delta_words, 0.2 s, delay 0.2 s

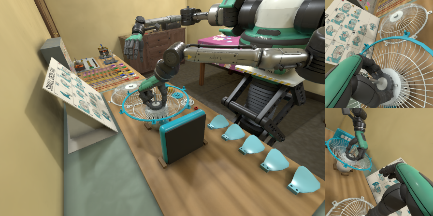R -141 210 753, -6 91 -41, -13 -42 -90, 96, tips 15 -12 123, 21 106 124, 4 106 125, -13 107 122, -28 104 102. L -56 309 484, 1 100 0, 88 -1 -48, 40, tips 26 -16 124, 22 -72 125, 4 -70 125, -10 -43 56, -22 -41 51. Base. Camera 1246, -5 57 82, 100 9 0

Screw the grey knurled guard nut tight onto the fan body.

R right 0t500500500i500500500m500500500r500500500l500500500 L up 1 cw 1 close 15t484456484i499524493m502520491r500500500l500500500 B500500500
